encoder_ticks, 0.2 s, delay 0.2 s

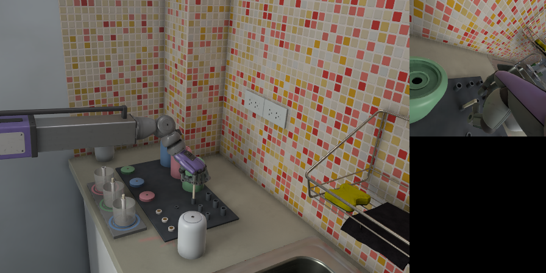R joints 22 86 258 -30 -62 56, 789 -372 83, 0 0 -100, 36 -93 0, 6, tips 17 30 104, 18 65 105, 6 36 86, -8 31 79, -18 32 70. Torso joints 656. Base. Camera -36 -1105 746, 70 59 -40, 66 -75 5
2296,3027,258,1709,1339,2682,6,17,30,104,18,65,105,6,36,86,-8,31,79,-18,32,70,656,0,0,2048

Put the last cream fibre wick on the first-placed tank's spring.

2296,3014,259,1706,1349,2690,0,17,35,104,19,56,104,6,37,87,-8,31,78,-18,32,71,656,0,0,2048
